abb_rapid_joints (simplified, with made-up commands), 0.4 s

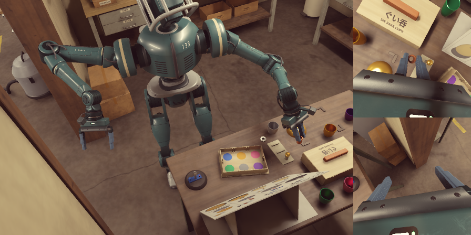R joints 24 110 -35 137 -119 52 68, 381 -406 206, 56 -16 -82, -26 -97 1, 110. L joints 22 55 -15 101 -141 84 41, 513 452 110, 45 21 -87, 42 -91 -1, 20. Torso joints 424. Base. Camera 1180 -122 1145, -67 6 -74, 21 97 -11
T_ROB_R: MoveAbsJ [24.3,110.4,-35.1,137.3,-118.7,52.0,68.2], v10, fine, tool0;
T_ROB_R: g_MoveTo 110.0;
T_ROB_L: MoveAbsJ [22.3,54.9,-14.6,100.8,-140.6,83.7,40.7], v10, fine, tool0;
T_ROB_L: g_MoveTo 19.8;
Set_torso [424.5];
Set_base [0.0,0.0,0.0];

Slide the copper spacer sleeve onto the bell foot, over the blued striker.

T_ROB_L: MoveAbsJ [29.2,50.3,-20.9,109.5,-139.8,91.1,40.1], v300, fine, tool0;
T_ROB_L: g_MoveTo 10.0;
Set_base [0.1,0.0,0.0];
